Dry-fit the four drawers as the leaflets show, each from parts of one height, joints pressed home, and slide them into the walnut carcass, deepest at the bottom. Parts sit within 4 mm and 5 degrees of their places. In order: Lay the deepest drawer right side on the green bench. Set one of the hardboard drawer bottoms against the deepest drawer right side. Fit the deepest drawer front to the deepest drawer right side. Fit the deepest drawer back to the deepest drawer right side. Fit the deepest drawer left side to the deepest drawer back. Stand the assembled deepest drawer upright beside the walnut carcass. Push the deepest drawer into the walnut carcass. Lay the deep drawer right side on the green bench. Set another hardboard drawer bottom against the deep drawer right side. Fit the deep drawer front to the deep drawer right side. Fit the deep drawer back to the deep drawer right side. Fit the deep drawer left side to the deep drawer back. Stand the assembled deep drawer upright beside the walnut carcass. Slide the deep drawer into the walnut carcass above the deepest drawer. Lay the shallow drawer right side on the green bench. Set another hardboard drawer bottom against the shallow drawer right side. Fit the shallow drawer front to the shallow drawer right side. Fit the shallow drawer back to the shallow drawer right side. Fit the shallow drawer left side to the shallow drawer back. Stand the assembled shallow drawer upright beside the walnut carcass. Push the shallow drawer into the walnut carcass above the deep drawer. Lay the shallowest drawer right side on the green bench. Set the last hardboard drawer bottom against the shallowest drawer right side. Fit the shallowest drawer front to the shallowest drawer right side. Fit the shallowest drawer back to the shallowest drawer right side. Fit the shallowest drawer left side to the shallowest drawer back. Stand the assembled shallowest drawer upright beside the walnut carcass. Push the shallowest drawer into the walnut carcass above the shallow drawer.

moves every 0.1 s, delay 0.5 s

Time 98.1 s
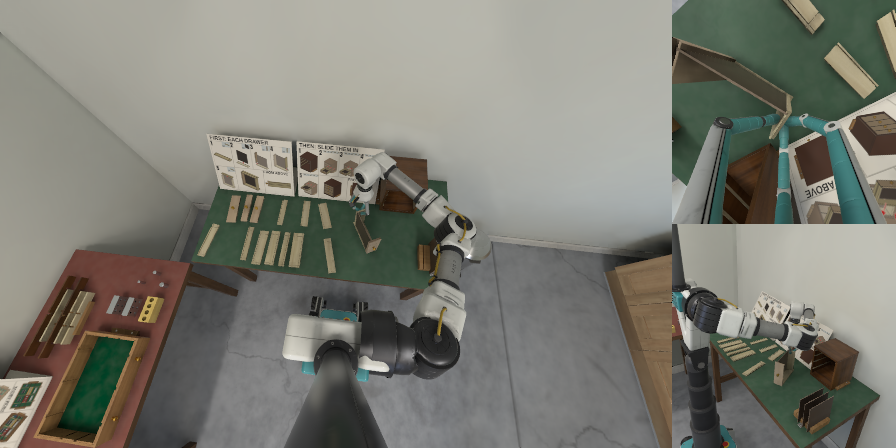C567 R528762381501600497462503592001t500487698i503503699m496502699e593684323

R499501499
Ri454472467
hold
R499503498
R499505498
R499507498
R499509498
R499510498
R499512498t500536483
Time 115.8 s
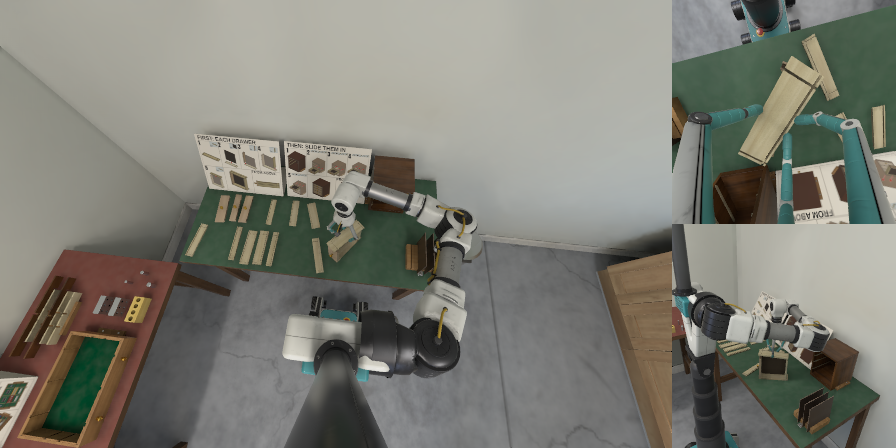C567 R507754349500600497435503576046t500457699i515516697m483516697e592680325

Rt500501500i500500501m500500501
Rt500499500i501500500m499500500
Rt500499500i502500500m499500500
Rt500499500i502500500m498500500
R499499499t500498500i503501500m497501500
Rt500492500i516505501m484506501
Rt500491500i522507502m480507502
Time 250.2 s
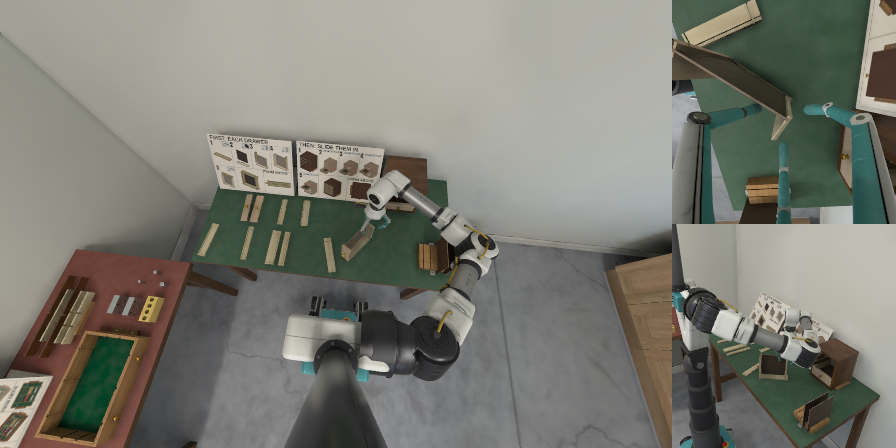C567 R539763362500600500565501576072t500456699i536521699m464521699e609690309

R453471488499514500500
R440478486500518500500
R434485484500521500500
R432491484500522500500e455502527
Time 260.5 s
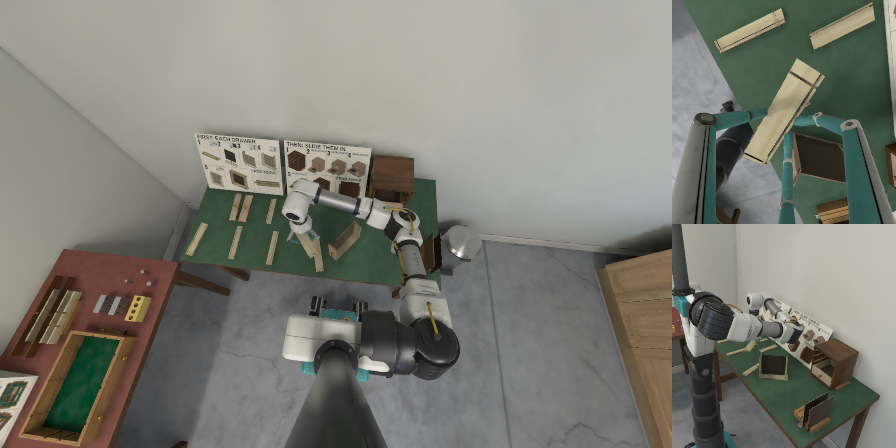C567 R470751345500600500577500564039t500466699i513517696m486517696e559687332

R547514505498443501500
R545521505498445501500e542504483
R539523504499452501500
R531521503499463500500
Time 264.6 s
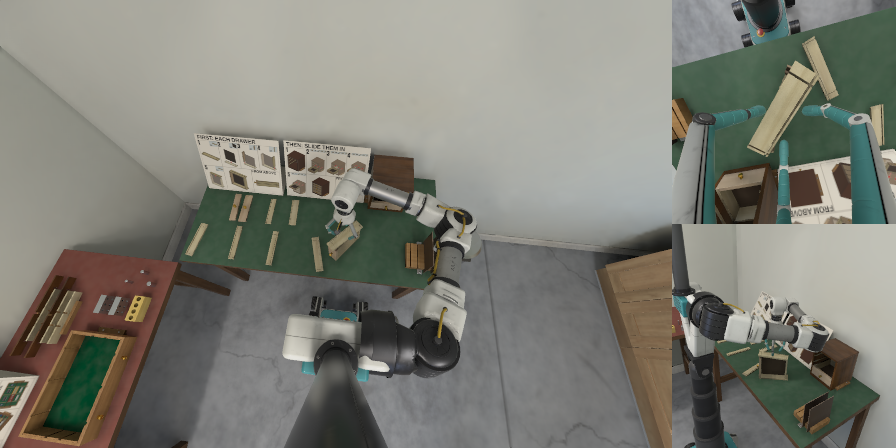C567 R508748349500600497435503576064t500461700i533519699m467519700e592678325

R497499499
R494499497499501502500
R490499494498502504500
R485499491497503506500e503514495
R480498488496504509500e502518494
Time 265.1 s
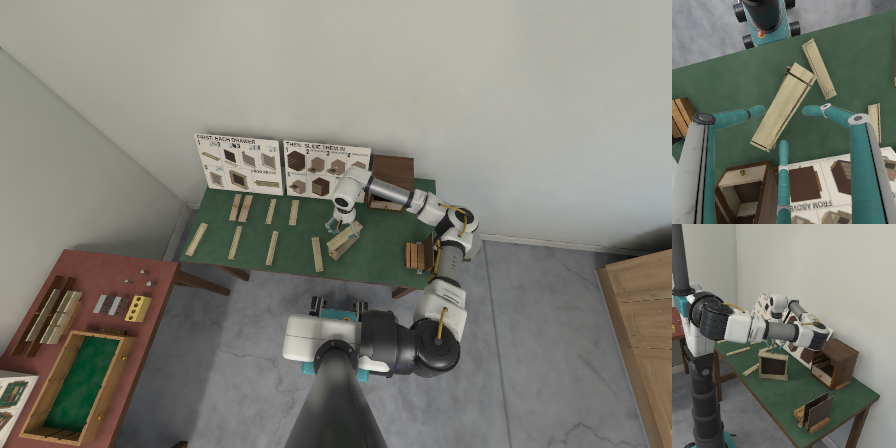C567 R508746349501600496435503576064t500461700i533519699m467519700e592677326

R475498485494505511500e502523492
R471496482493506514500e502526490
R468494480492507516500e502529488
R465491479490508518500e502534485
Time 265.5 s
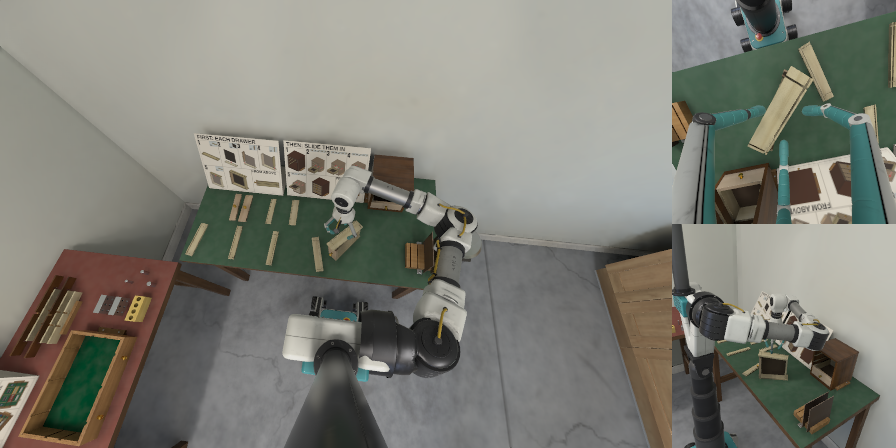C567 R505746348497600495436502577064t500461700i533519699m467519700e592679325

R464487480489510520500e502537482
R464483480487512522500e502540478
R465479482486514524500e502542475
R467475484484515525500e502544471
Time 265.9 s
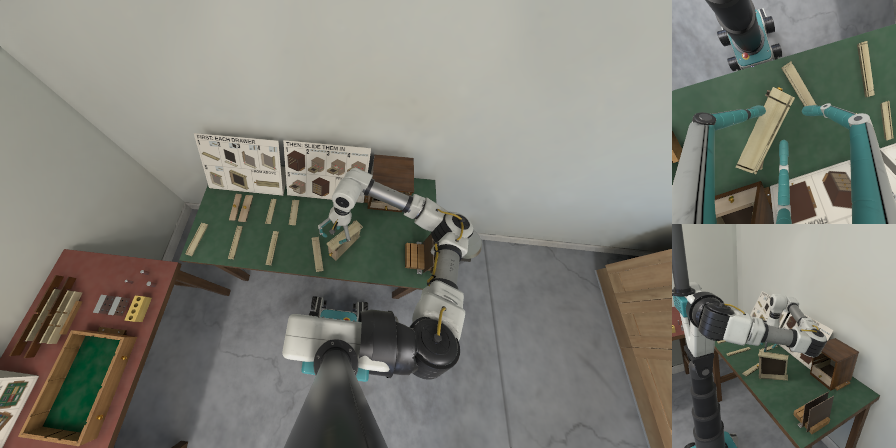C567 R495745342481597488442499581064t500461700i533519699m467519700e591687323

R471471488482517526500e501546467
R477467493481518526500e500546463
R483465498480520526500e500546459
R491464503479521527500e500546454
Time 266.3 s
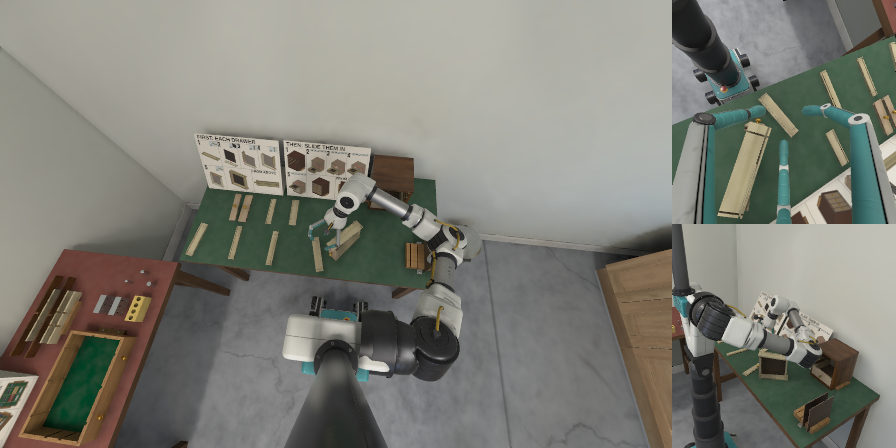C567 R481739335456587479453498588064t500461700i533519699m467519700e591700316

R500464508477522527500e500545449
R507469511476523526500e498543445
R508478510476522524500e494542443
R506489506476520523500e489541440
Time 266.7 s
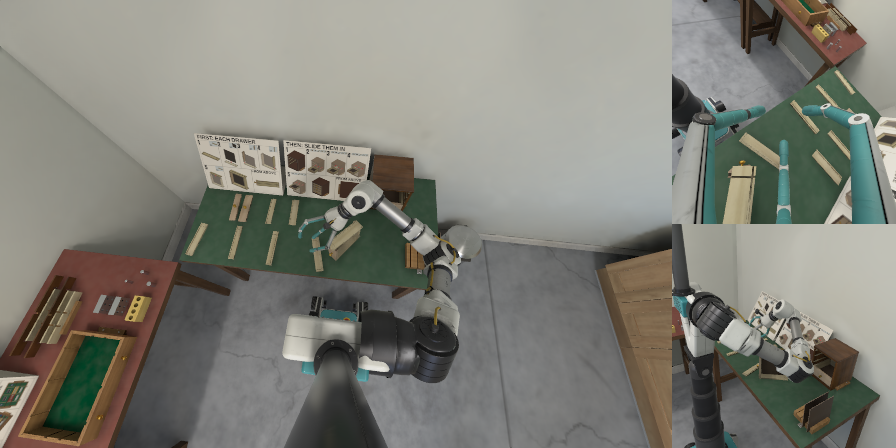C567 R471727332428565474472507596064t500461700i533519699m467519700e591715305

R506497503476519522500e485538438
R508503503475518521500e482535435
R513508504475519519500e481530432
R518512505474519518500e481525431
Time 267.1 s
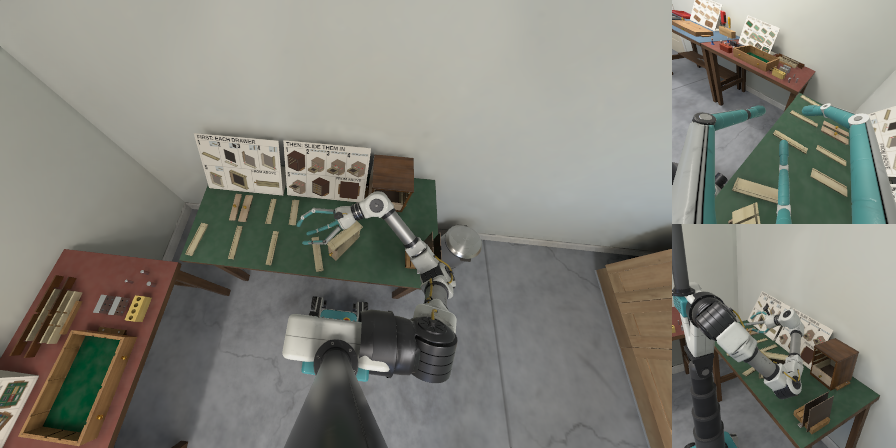C567 R471715336407533482492528596064t500461700i533519699m467519700e590730288

R523516505475520517500e481520430
R527521504475520516500e482515430
R531525503475520515500e482510430
R533528502476519514500e482505432
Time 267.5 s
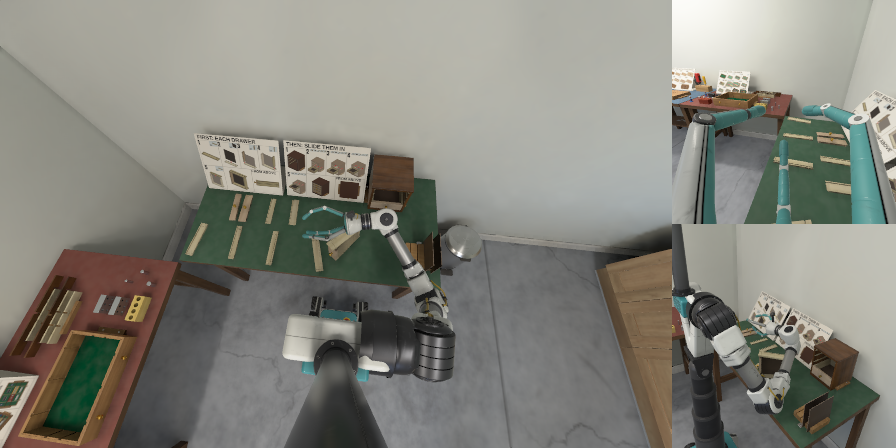C566 R473713339400506498502554584064t500461700i533519699m467519700e585742268

R536531500476519513500e482501434
R537533497477519511500e483497437
R538535494478518510500
R538535491480517509500
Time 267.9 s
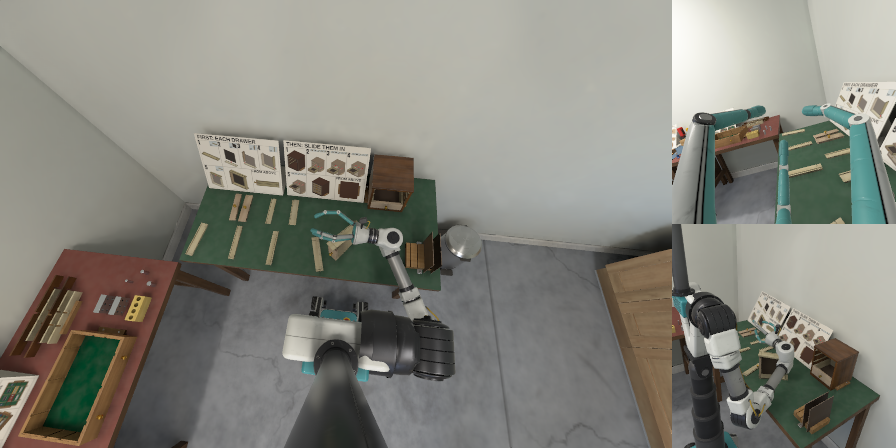C566 R483718343403490521506577563064t500461700i533519699m467519700e578748244

R537535489481516508500
R535533487482516507500
R533531486484515506500
R531529485485513505500e487486460
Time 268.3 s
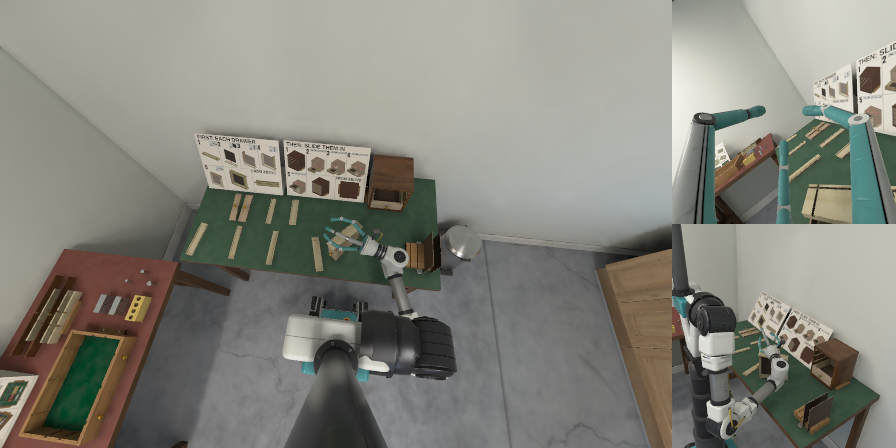C566 R496729344412486545505592539064t500461700i533519699m467519700e573747223

R528526485487511504500
R524522486489510503500
R520519487491508502500
R516515489493507502500
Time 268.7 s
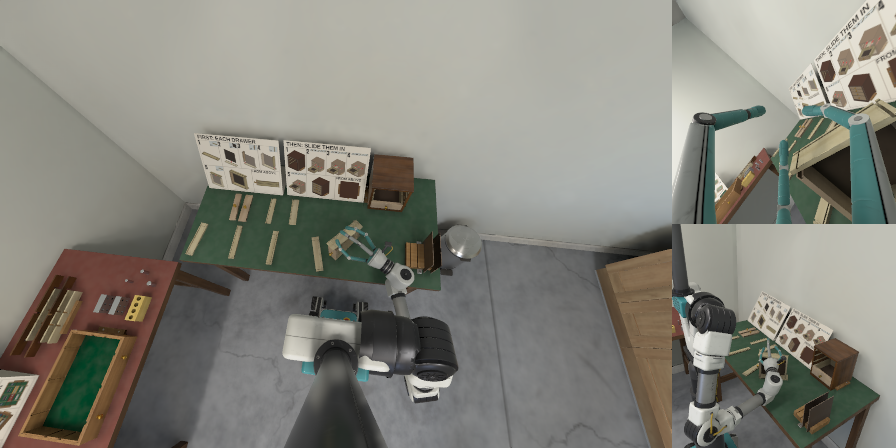C566 R510741342423491563502599517064t500461700i533519699m467519700e569743207

R512511492495505501500
R507506495497503501500
R503503498
hold
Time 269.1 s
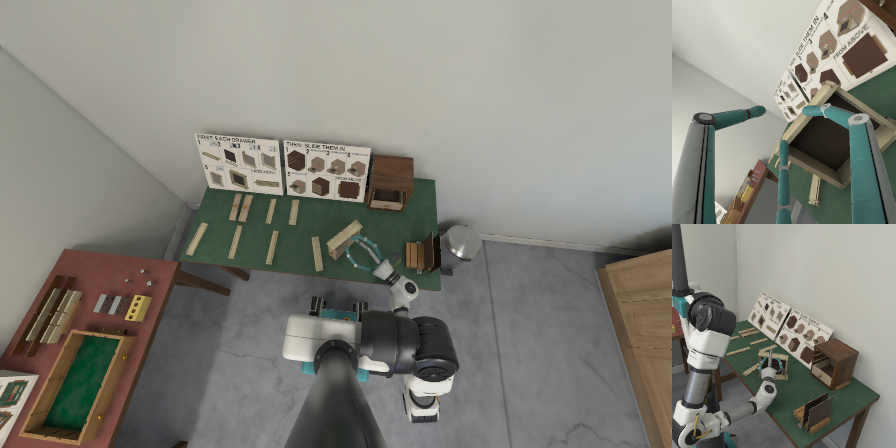C566 R519750338431497573499600503064t500461700i533519699m467519700e566739197

hold
hold
hold
hold
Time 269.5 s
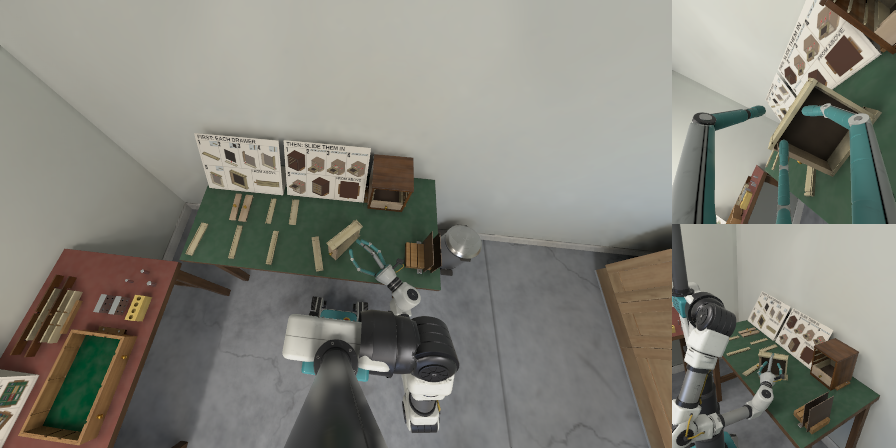C566 R523753336435499576498600499064t500461700i533519699m467519700e564737193

hold
R499500501
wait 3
R494503506499500500500t500503500i498499500m502499500
R490506512t500508500i494496500m507496500
R486509518t500513500i490494500m511494500
R485510519t500513500i490494500m511494500
R485509519499501499500t500506500i491495500m505497500
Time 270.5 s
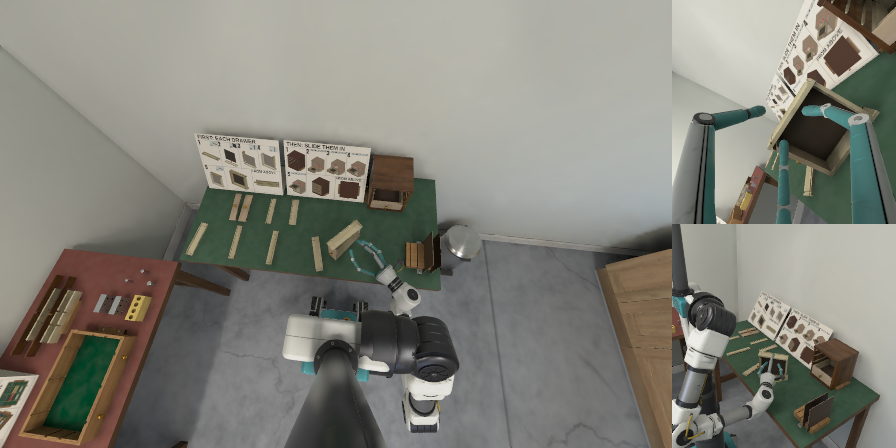C566 R523753336435499576498600499064t500461700i533519699m467519700e564737194

R485506518t500504500i496498500m505497500
R485503517t500504499i498499499m504498499
R486501516t500510497i492495497m511494496
R486500514t500501500i499499500m501500500
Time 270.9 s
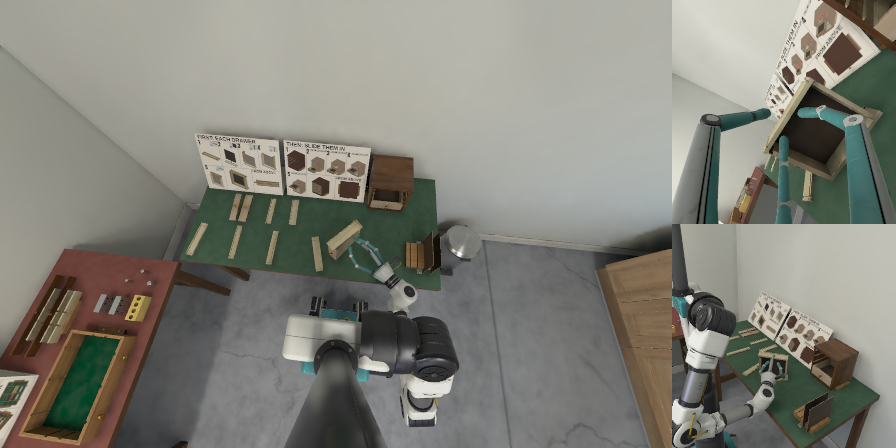C566 R520756341435500576497600498040t500475700i523514699m477513700e563740198

R488500513t500497501m497501501
R491499509
hold
hold
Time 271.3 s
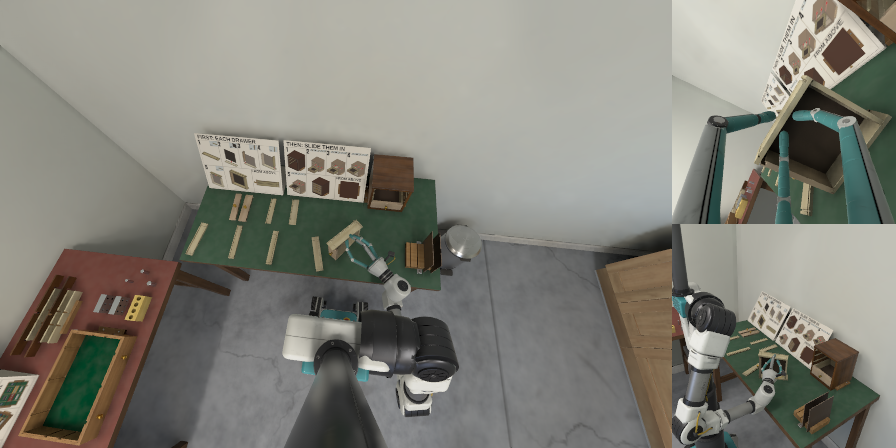C566 R515758347435501576498600497024t500482698i517510698m485509698e561743203

hold
hold
Rt500505500i497498500m504498500
hold
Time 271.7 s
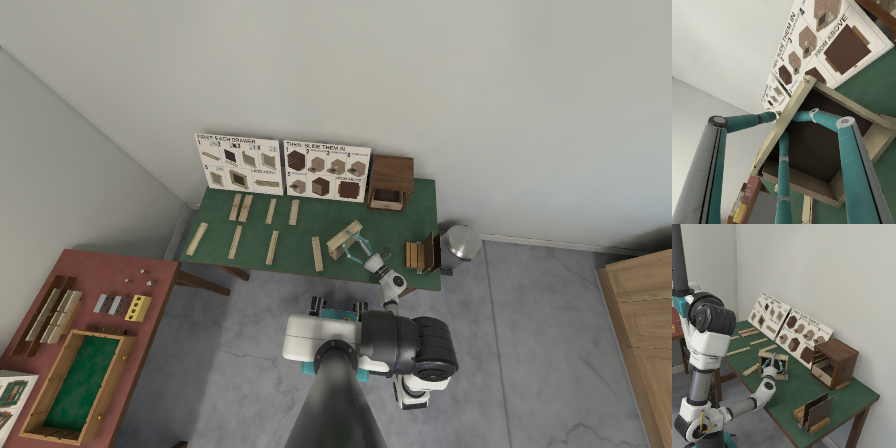C566 R512758350435501576498600497028t500480699i518510699m482510699e560744206

Rt500505500i496498500
Rt500505500i497498500m504498500
Rt500505500i497498500
Rt500505500i497498500m504498500
Rt500499500i497498501m504498501
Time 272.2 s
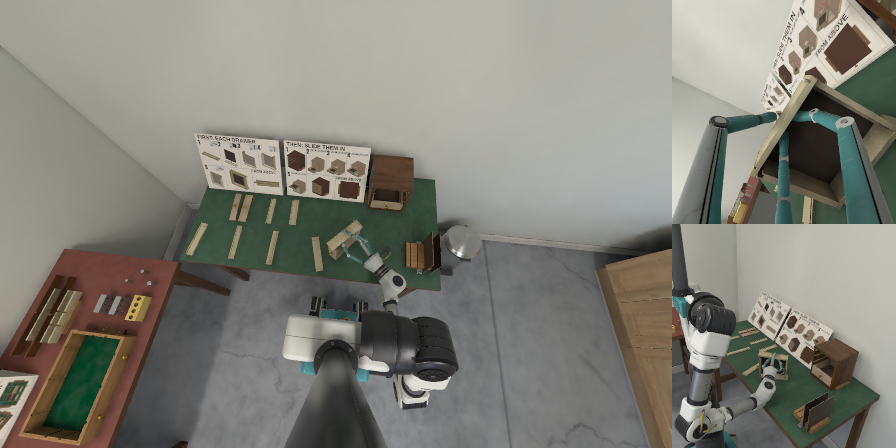C566 R512758350435501576498600497021t500484699i515509699m485508699e560744206

Ri496498500
Ri495497500m505497500
Ri495497499m506496499
Ri495497499m506496499
Ri495497500
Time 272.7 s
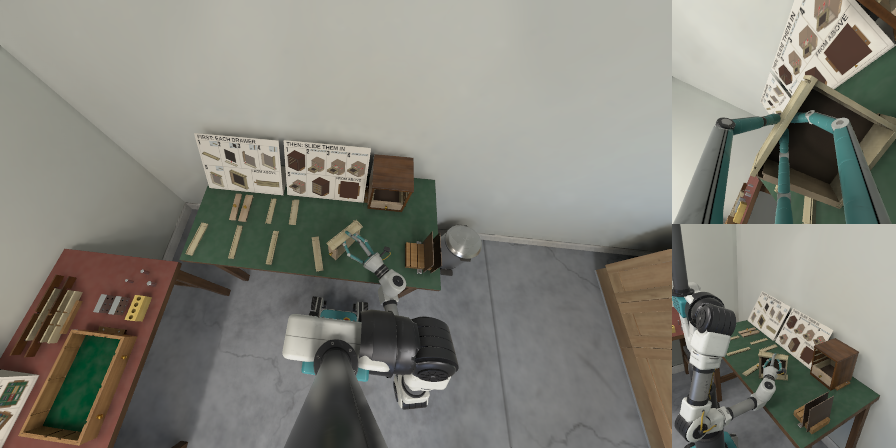C566 R512758350435501576498600497013t500488700i512507699m489507699e561744207

Ri496497500
Rt500510497i491494496m511493495
Rt500525490i473484484m529483484
Rt500538481i458475470m544474469
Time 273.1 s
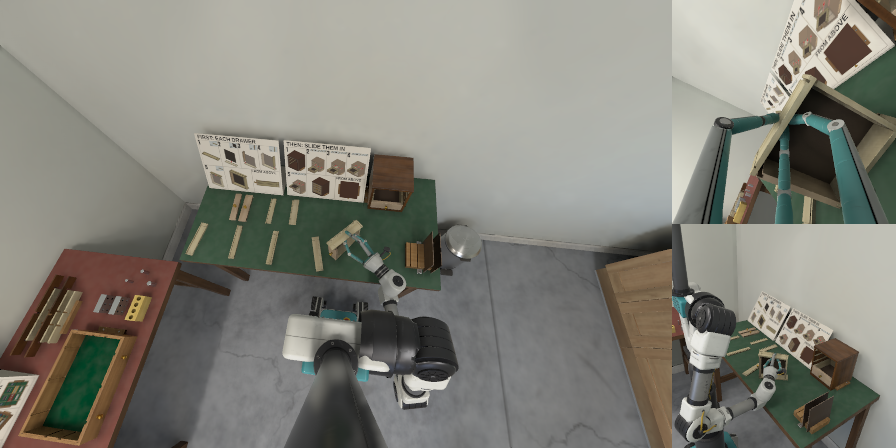C566 R512758350435501576498600497007t500485700i507504700m494504700e560744206

R500496499t500540480i454473467m547472466
R502489497500499501500i455473467
R508487490
R517489480
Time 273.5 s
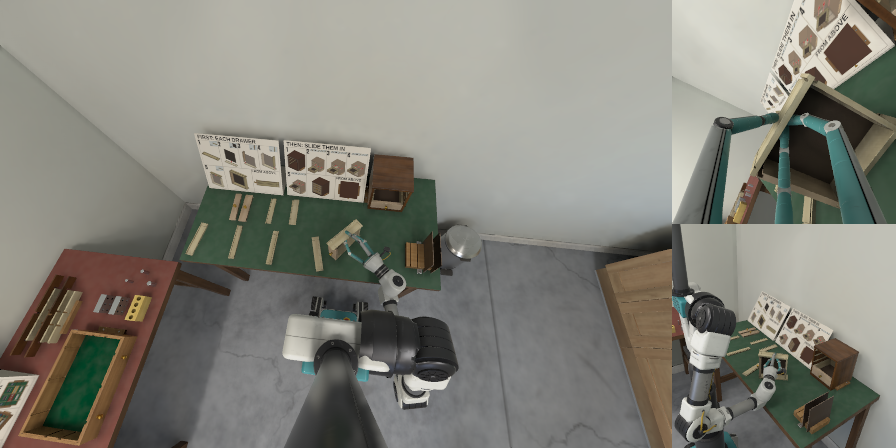C566 R512758350435501576498600497004t500486700i505503700m496503700e560744206

R524495471499499501500
R527497466497500504500
R523499471490499512500
R514498482480499524500
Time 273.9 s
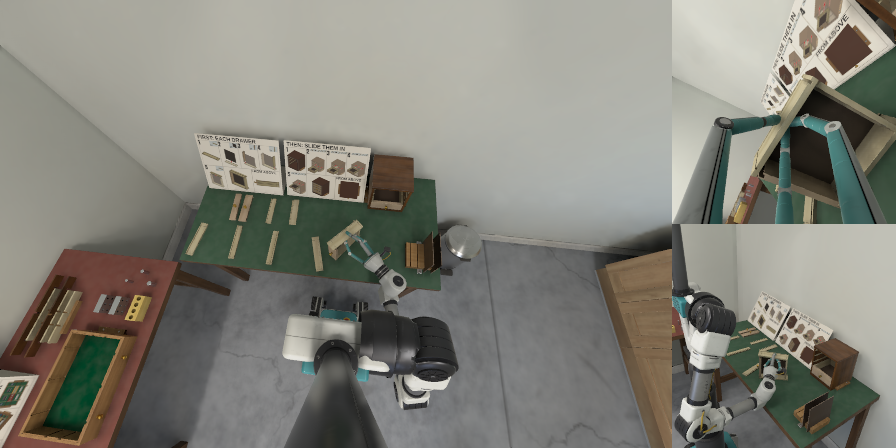C566 R513756350435501576498600497001t500489698i503504699m497504699e562744205

R506499493471499533500
R502499499466499538500
R500499500465499540500
R499499500464499540500
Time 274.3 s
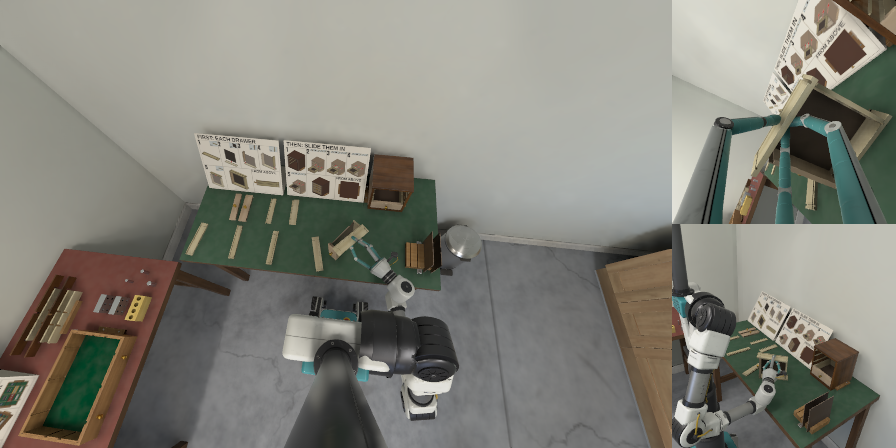C566 R520754340435501576495600494001t500489698i503504699m497504699e566738196

R499499501464498540500
R499499501464498540500
R499499501463498539500
R499500500463499539500
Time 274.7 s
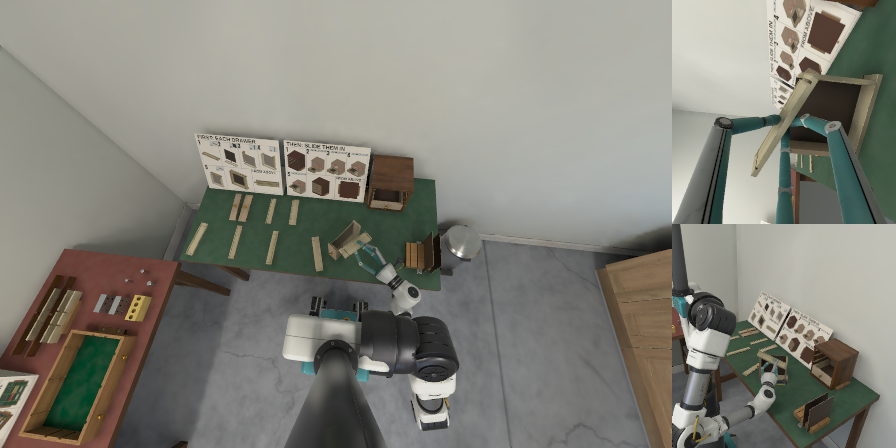C566 R523754337433501575460584463001t500489698i503504699m497504699e576736196

R499499500462498539500
R499500500462498539500
R499499501462498539500
R499499501462499538500
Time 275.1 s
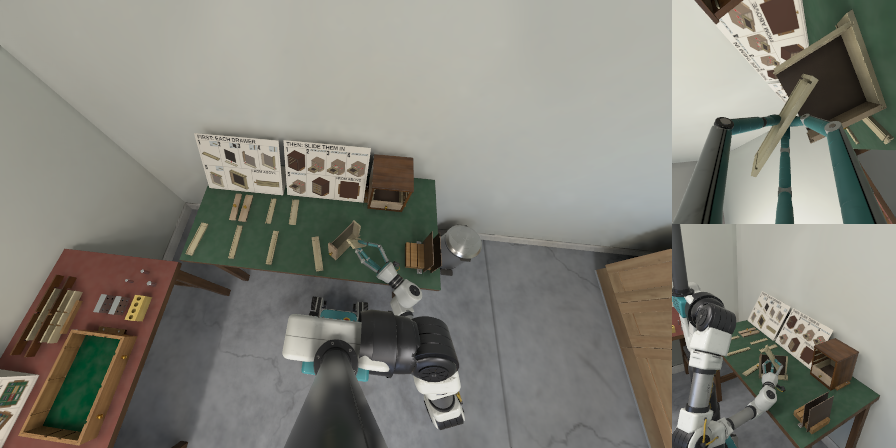C566 R523754337432500573432536436001t500489698i503504699m497504699e586733199

R499499500462499538500
R499499500462498537500
R499499500462498538500
R500499501462498537500
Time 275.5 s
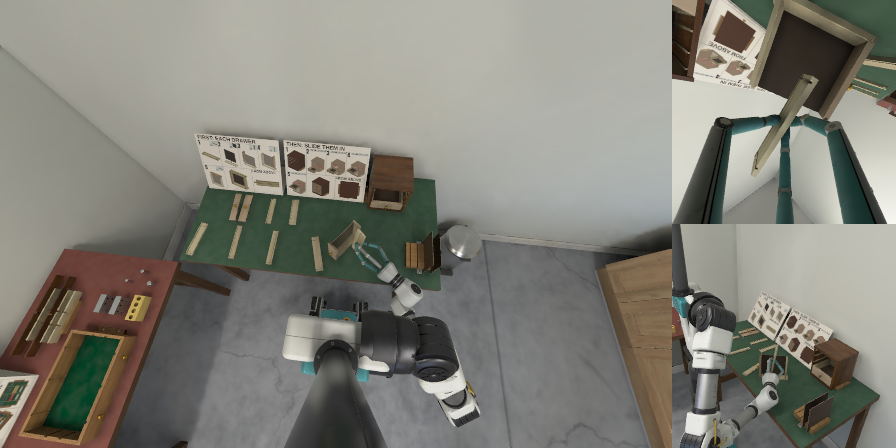C566 R523754337430500571431473433001t500489698i503504699m497504699e596730202

R496500504464498535500
R490500509470498529500
R481500516478499521500
R475500523
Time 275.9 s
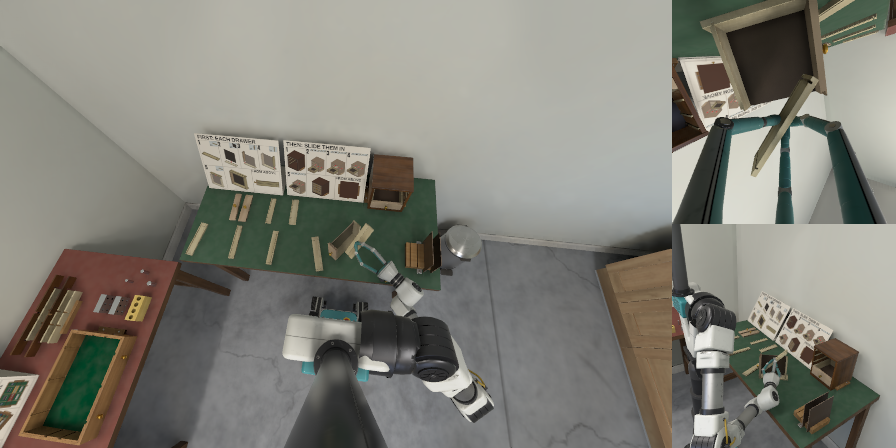C566 R523754338429500570457421456001t500489698i503504699m497504699e605726207

R472500525
R473500524498500501500
R479500518
R487500511
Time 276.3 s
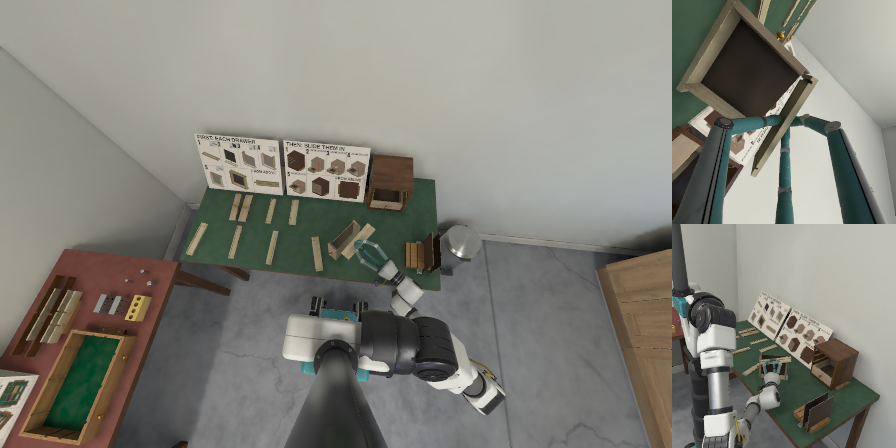C566 R521754339427499569494400492001t500489698i503504699m497504699e609725213

hold
hold
R499499499
hold
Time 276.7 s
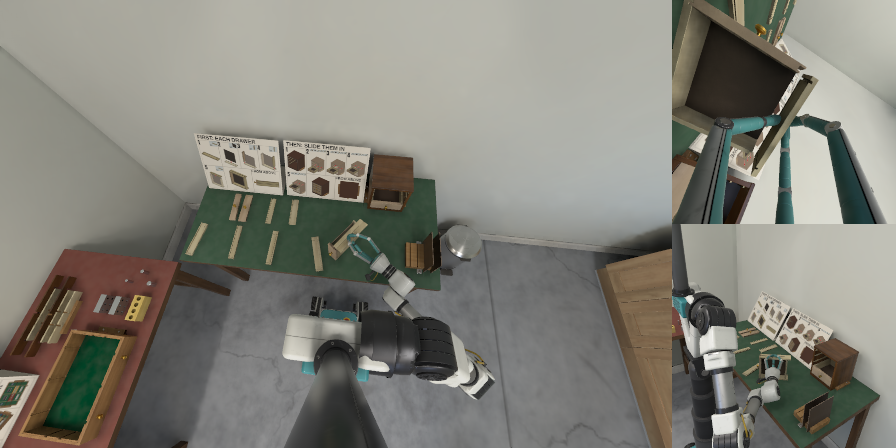C566 R512754347427499569501400500001t500489698i503504699m497504699e605731221

hold
hold
R499499499
R499499498
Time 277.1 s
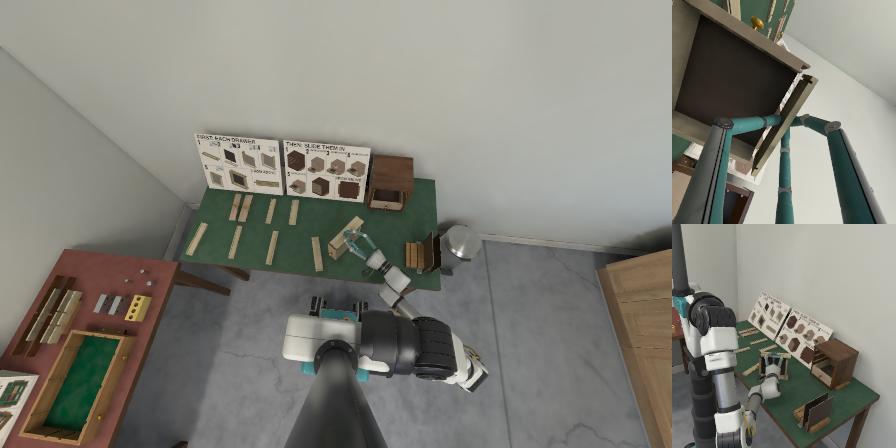C566 R510754349427500569501400500001t500489698i503504699m497504699e604732222

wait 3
R498500500501500502500
R498500499502500503500
R497501499503501505500
R497502499503501505500
R497502499503501505500
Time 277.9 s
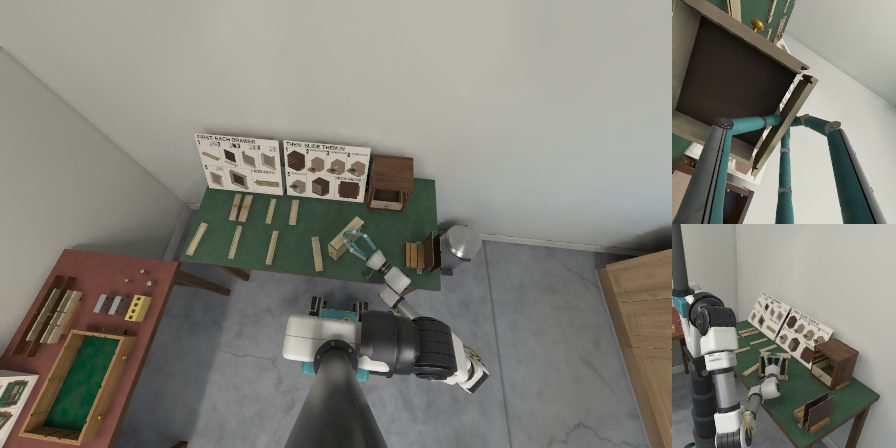C566 R510754349427500569501400500001t500489698i503504699m497504699e604732222

R497501499503501505500
R498503499502500504500
R498503499501500504500
hold
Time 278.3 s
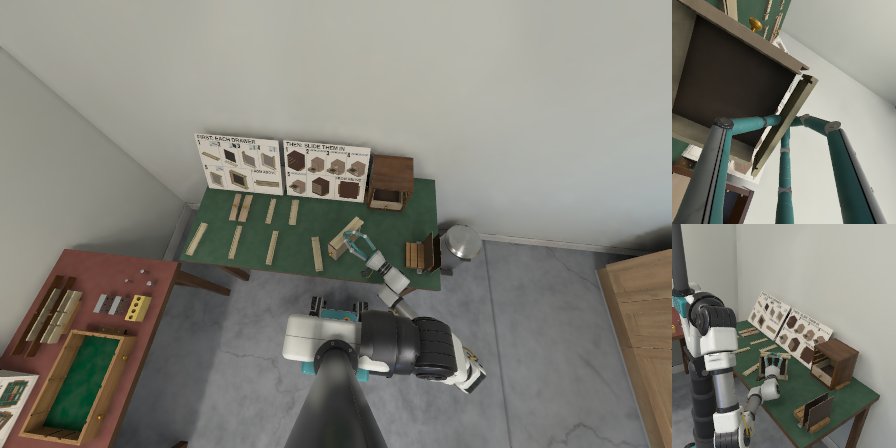C566 R510755349428494569505400497001t500489698i503504699m497504699e601734221

hold
hold
hold
R498501500
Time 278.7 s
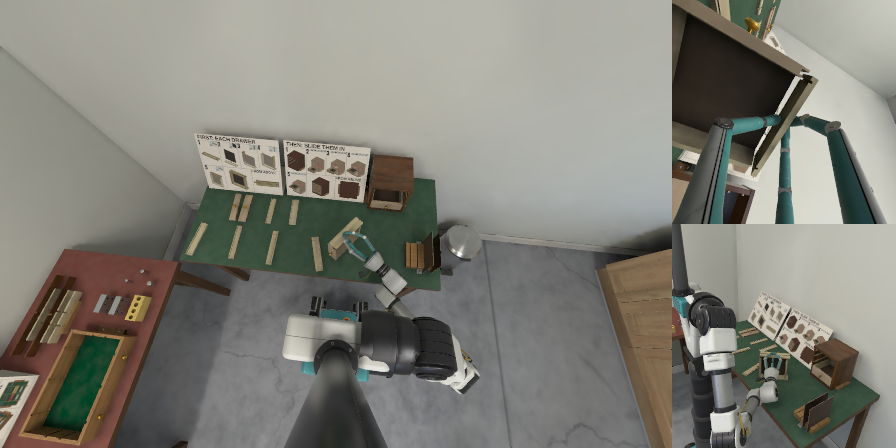C566 R510755348429489569511401495001t500489698i503504699m497504699e598736221

R498503500499500500500
R498504499
R499504499500500499500
R499503499501500498500
R499503499502500498500
R499504500502500498500
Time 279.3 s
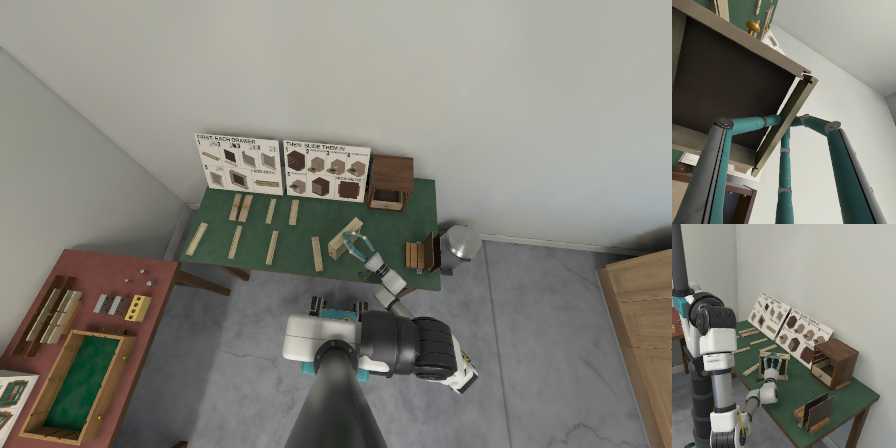C566 R509756349429488569512401495001t500489698i503504699m497504699e598736221

R499504500
R499506499501500498500
R499507499
R499509499
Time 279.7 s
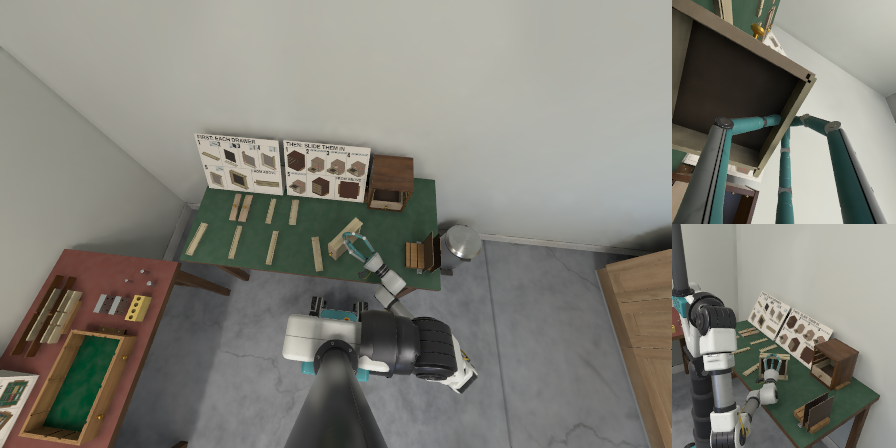C566 R509757348429489569511401495001t500489698i504504699m497504699e597736221

R499510499t500536482
R499511499
R499512499
R499513499
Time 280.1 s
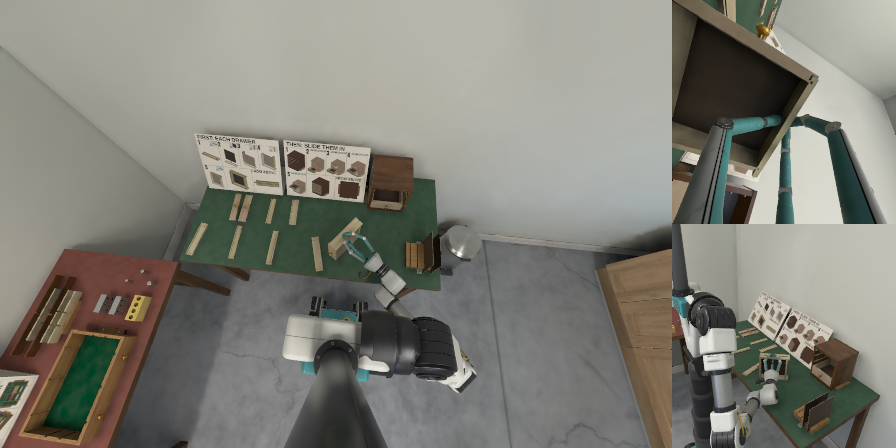C566 R509758349429488569509401492002t500490697i503505699m497505699e597737222

R499514499
R499515499
R499516499t500531484
R499517499
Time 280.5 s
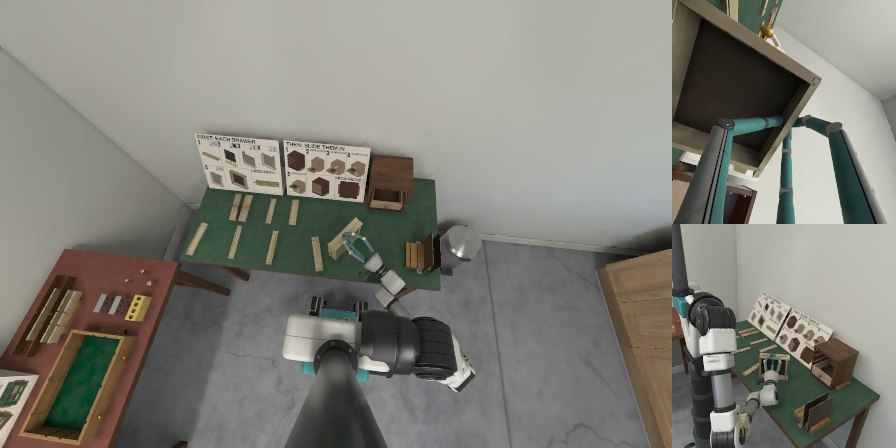C566 R509759349429487569510401491003t500493697i503508699m497508699e596737222

R499500501500500500500m546464465
R499499500499500499500
hold
hold
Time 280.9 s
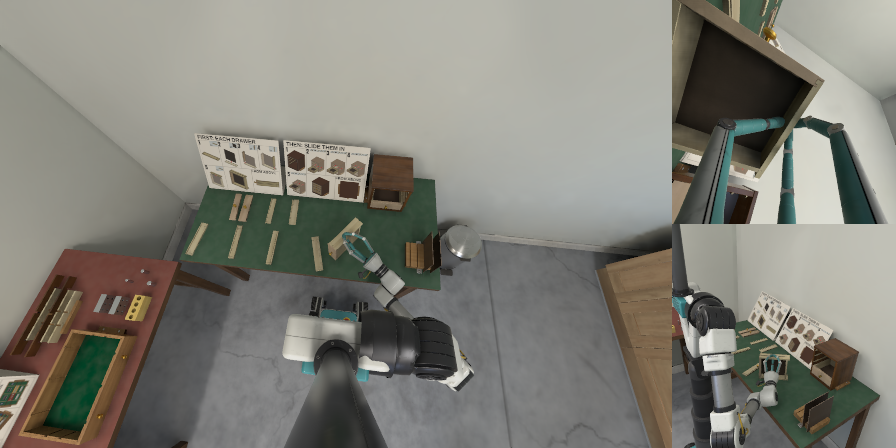C566 R509760349429486569510401491005t500496695i503511699m497511700e595738223

R499502499499500499500
hold
Rm547467466
R500501499498500499500t500524488i462472474m539471473
